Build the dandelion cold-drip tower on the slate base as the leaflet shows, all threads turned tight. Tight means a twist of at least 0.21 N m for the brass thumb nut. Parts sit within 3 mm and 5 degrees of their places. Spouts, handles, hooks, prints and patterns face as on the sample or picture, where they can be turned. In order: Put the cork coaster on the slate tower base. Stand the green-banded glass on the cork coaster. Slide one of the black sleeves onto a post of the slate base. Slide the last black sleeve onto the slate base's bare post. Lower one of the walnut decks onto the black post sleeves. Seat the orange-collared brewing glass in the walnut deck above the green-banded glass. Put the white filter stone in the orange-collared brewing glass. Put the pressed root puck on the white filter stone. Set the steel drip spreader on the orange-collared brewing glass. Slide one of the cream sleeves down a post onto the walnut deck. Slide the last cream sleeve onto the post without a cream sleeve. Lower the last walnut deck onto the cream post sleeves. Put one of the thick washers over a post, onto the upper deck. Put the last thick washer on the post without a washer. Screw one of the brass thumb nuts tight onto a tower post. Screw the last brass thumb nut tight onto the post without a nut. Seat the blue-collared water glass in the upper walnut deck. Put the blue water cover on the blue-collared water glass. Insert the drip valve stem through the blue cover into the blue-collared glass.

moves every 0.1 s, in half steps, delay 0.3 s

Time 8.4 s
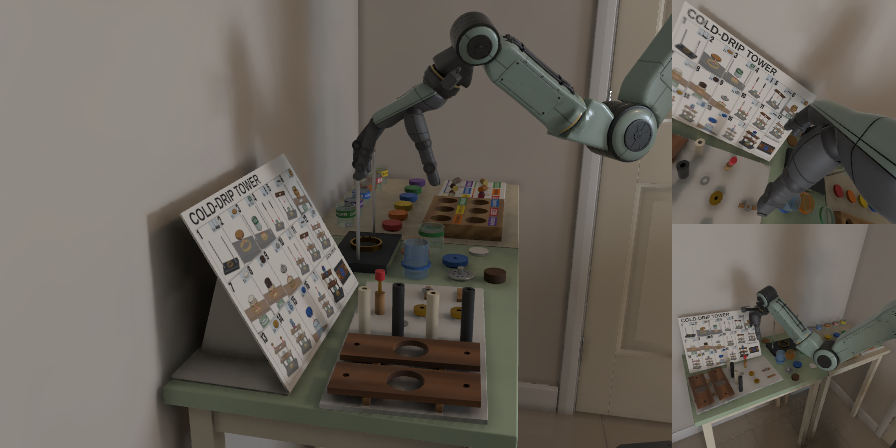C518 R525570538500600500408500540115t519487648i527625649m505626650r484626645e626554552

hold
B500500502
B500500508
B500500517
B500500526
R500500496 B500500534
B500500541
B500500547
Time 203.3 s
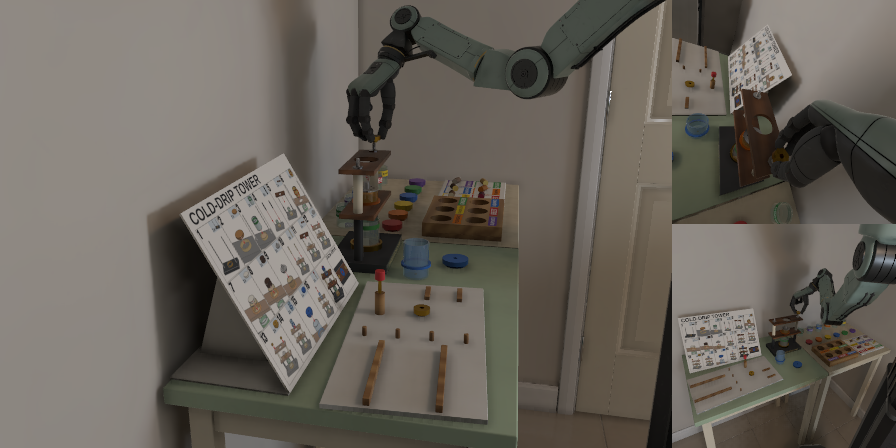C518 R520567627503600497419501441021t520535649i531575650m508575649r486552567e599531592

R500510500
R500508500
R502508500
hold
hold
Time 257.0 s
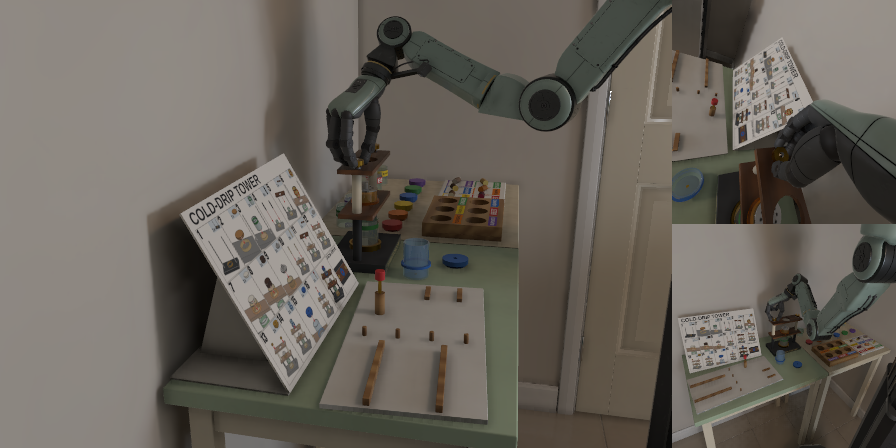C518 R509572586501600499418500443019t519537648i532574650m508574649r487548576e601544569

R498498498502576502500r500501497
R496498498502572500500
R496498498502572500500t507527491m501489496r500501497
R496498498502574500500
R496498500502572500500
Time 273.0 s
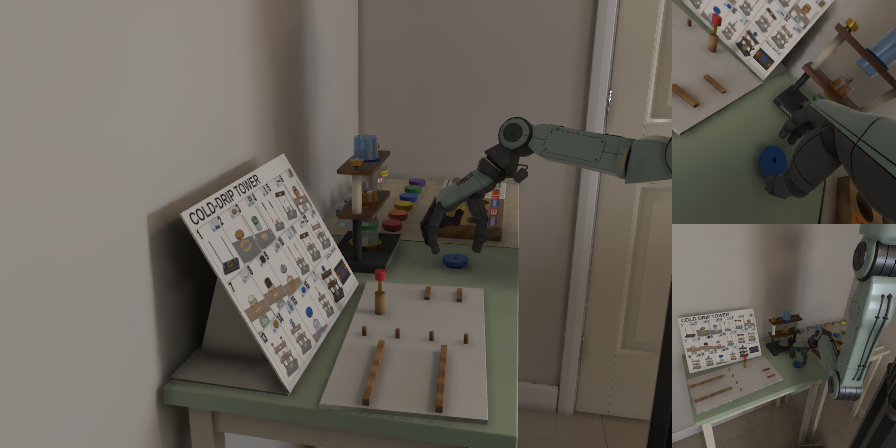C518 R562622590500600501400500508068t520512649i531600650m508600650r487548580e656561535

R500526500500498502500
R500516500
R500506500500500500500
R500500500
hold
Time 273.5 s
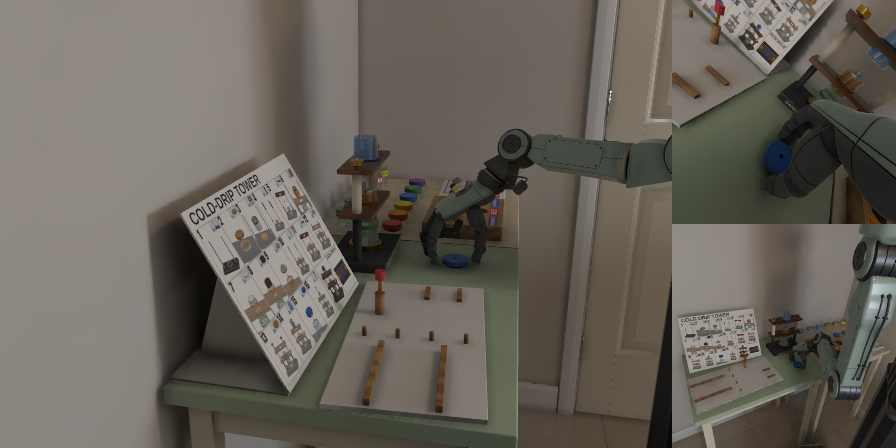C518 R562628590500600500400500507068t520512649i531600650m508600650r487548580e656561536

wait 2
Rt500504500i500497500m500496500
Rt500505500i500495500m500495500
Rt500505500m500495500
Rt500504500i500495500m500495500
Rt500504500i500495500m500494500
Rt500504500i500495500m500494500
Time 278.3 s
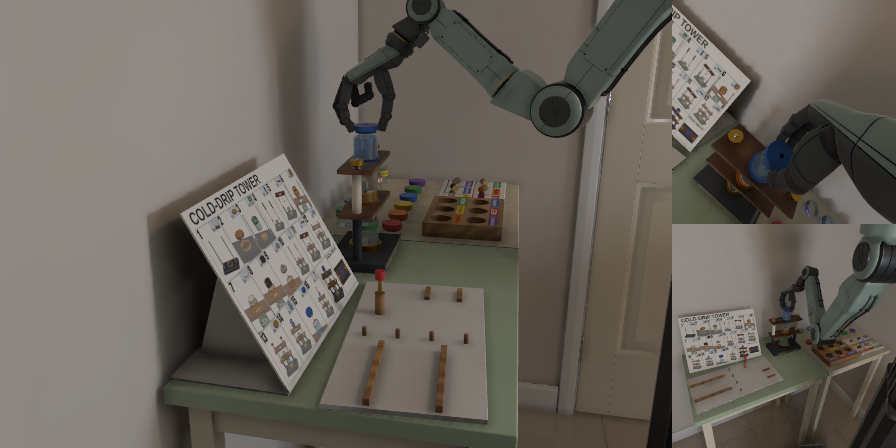C518 R514558607500600500400500507046t520521649i531586650m508587650r487552567e606546570

R500514500
R500510500
hold
R500502500
hold
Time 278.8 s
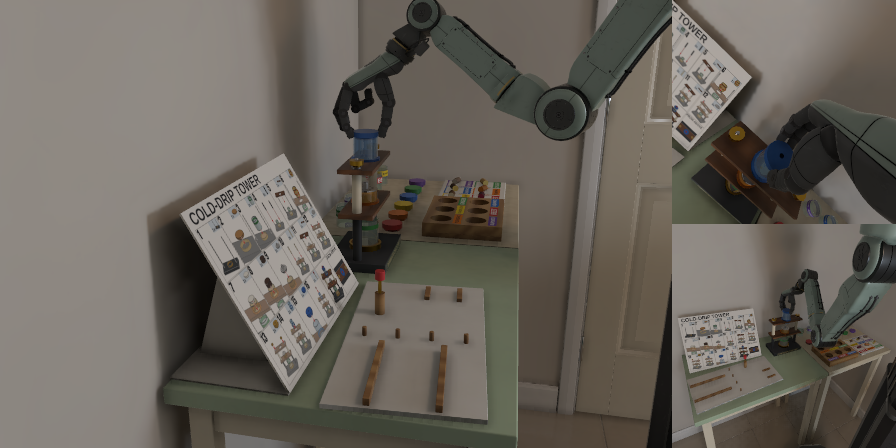C518 R514561607499600501400499508046t520521649i531586650m508587650r487552567e607548569

hold
Rt501511499i499495499m500495499
Rt500504500i500498500m500498500
Rt500499500i500501500m500501500
hold
Rt500499500i500501500m500501500
Ri500501500m500501500
Rt500497500i500503500m500503500
Rt500494500i500508500m500508500r500498503
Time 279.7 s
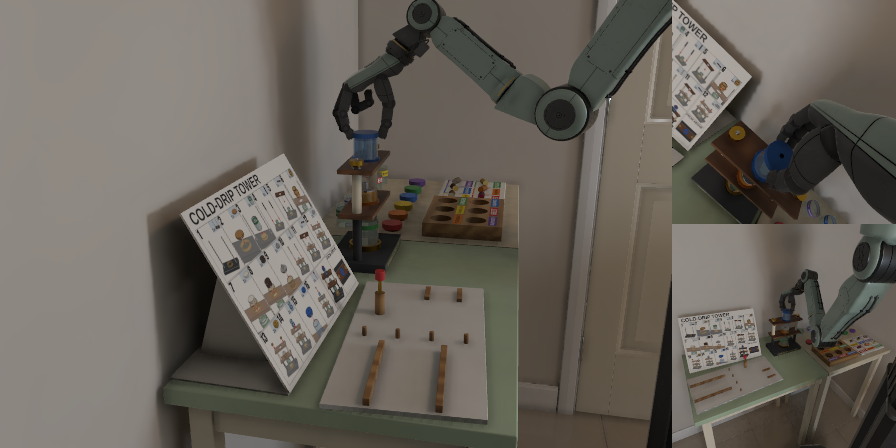C518 R514562607499600501400499508049t520519649i531588650m508588650r487552567e607548569

Rt500492500i500510500m500510500r500497507
Rt500496500i499508500r500497508
Rt500499500r500498507
Rr500499505
R500498500r500500504
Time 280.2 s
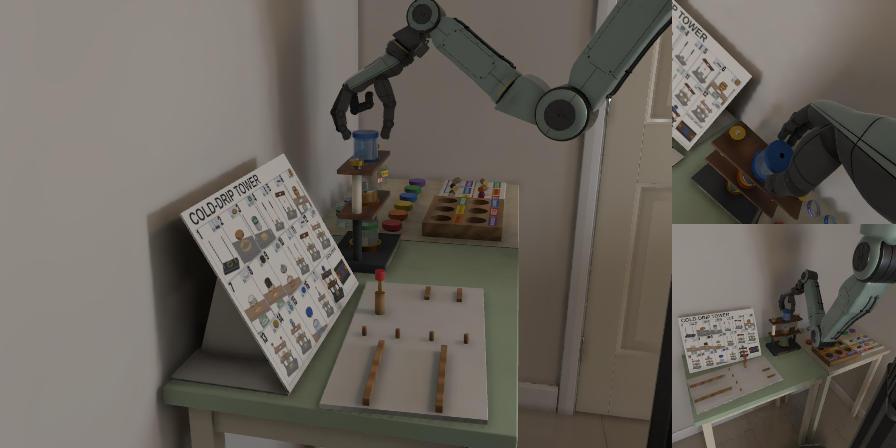C518 R514562607499600501400499508065t520513649i531597650m508597650r487549572e607548568

R500490500
R500482500
R500476500
R500476498
R500484498
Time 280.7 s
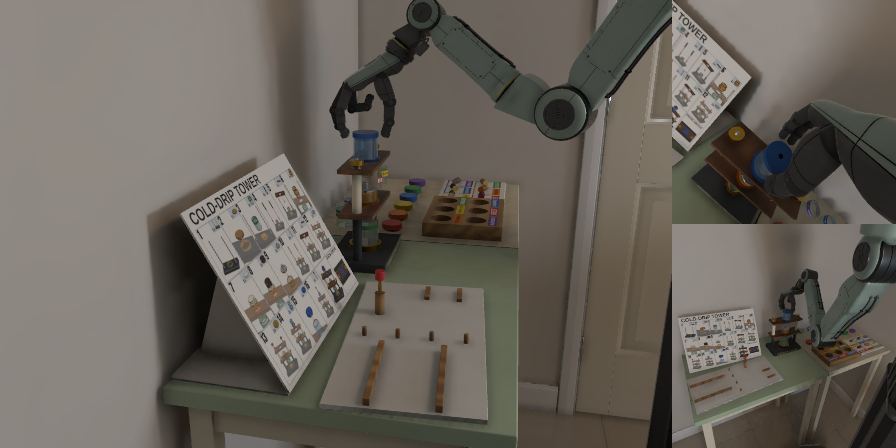C518 R514561607499600501400499508067t520513649i530599650m508599650r487548579e607548569

hold
hold
hold
R501494474t500504500i500497500m500496500
R502490444t500507500i500494500m500493500
R505498420t500510500i500491500m500490500
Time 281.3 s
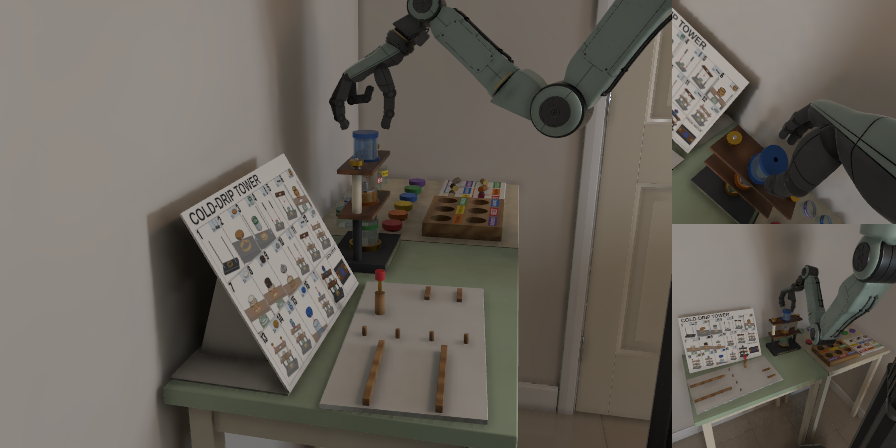C518 R514557607499600501400499508067t520513649i530599650m508599650r487548580e605546570

R506510408500500498500t499511500i500490500m500489500
R504520402t499510500i500489500m500489500
R502524404t500509500i500494500m500495500
R504530406t500503500i500494500m500496500
R504532406t500503500
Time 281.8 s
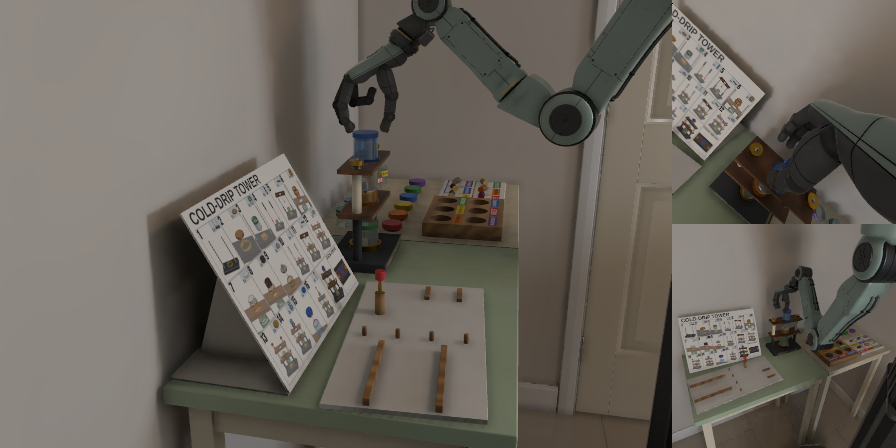C518 R514557591499600501400499508048t520522649i530590650m508589650r487548580e608550562

R504536408t500503499i500495499m500496499r500500499
R504540410498498500500t500501500i500499500m500499500r500500501
R504542412t500501500r500500501
R504546412i500501500
R504554416
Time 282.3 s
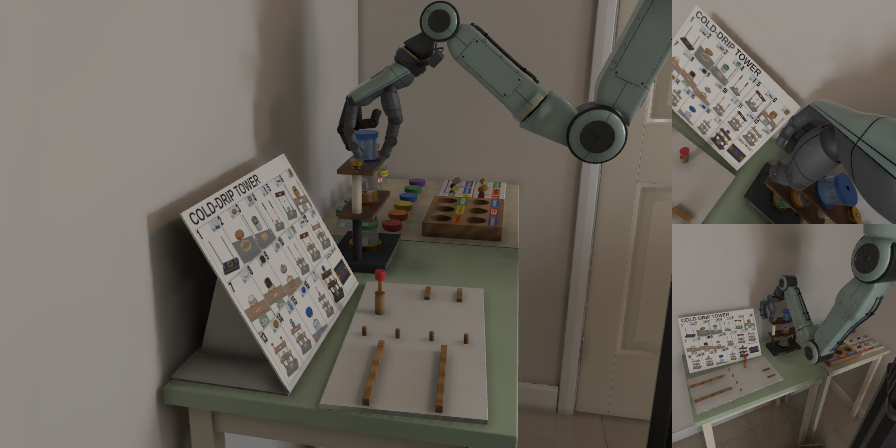C518 R515565564500600501400500508031t519531649i530580650m508581650r487548579e616555549

R503558420r500500499
R503564426
R503570434
R504578446498500500500
R502580458
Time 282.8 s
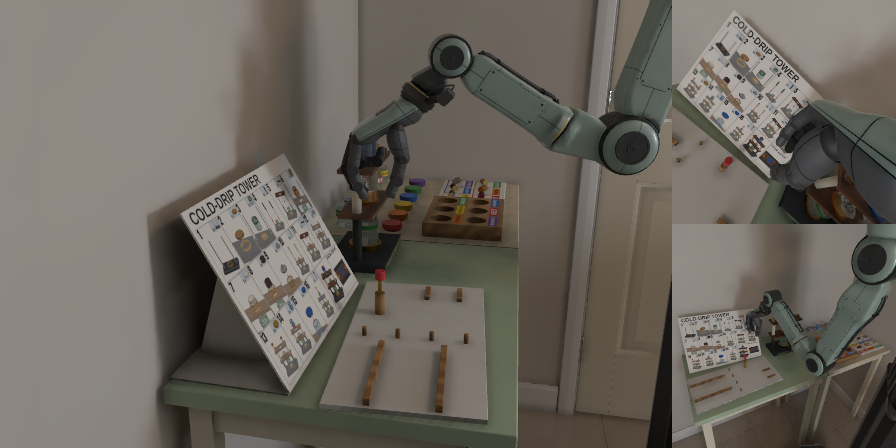C518 R516579541500600501400500508030t519532649i530580650m508581650r487548580e624558541

R501568476
R502550490
R502526498
R500508500
hold
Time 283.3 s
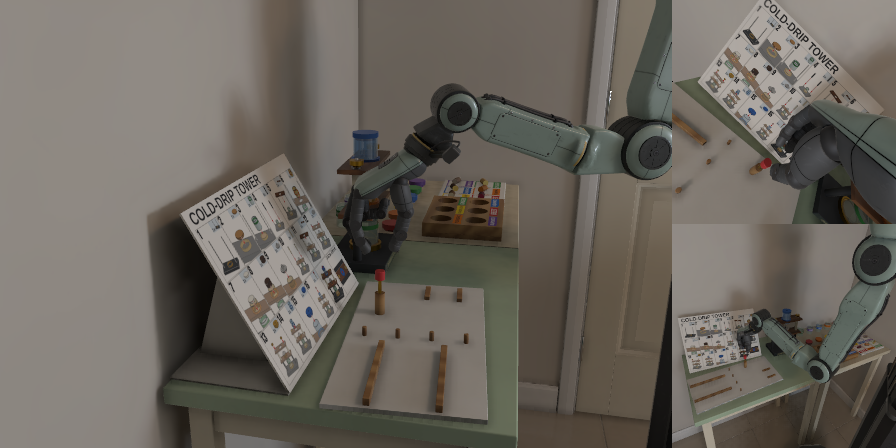C518 R517599527501600500400501508030t519532649i530581650m508581650r487548579e631559539

hold
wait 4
R500498502
hold
R500500500
hold
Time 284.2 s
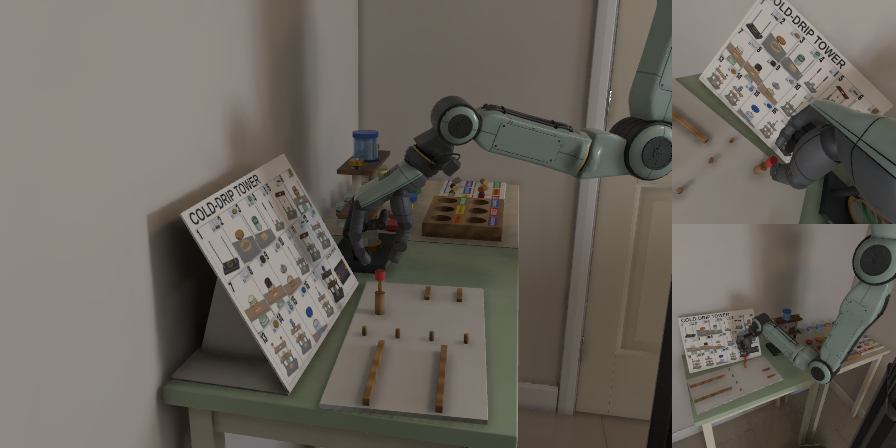C518 R517602527500600500400500508030t519532649i530581650m508581650r487548579e631559539

R500508500
R500522500
R502530500
R500530500
R500522500
R500510500
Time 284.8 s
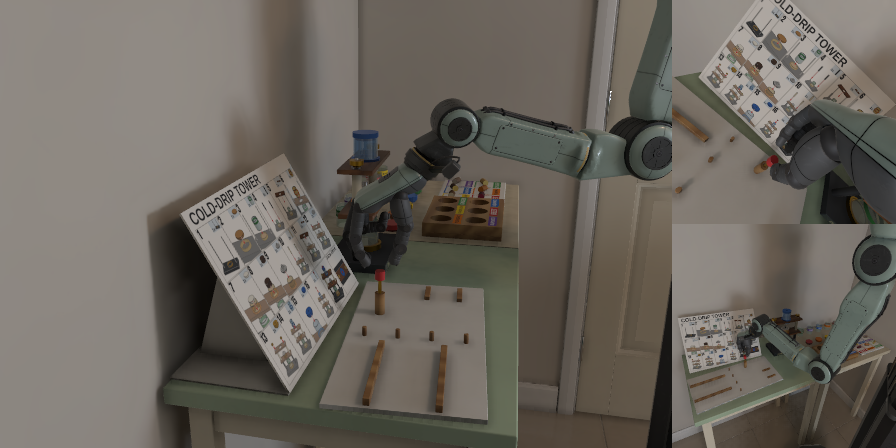C518 R517605527500600500400500508030t519532649i530581650m508581650r487548579e632560539

hold
hold
Rt500502500i500498500m500498500
Rt500506500i500495500m500494500
hold
Rt500505500i500495500m500494500
